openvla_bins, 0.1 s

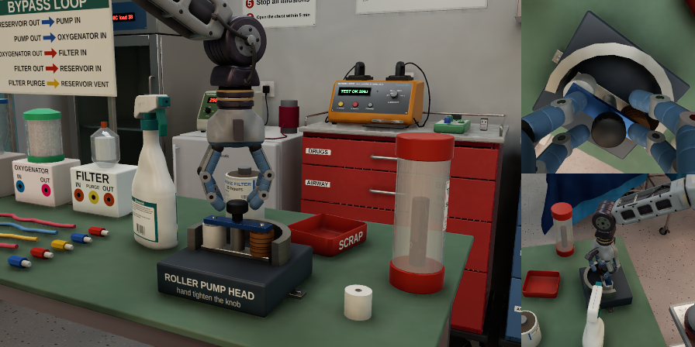R -40 42 847, 0 98 20, 99 -3 15, 39, tips 18 -27 146, 18 28 147, -18 27 146, -18 -27 146. Base. Camera 352, 0 -98 -20

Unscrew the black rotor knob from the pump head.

131 128 127 128 174 136 79 128 128 128 128 128 128 128 128 128 128 128 128 128 128 128
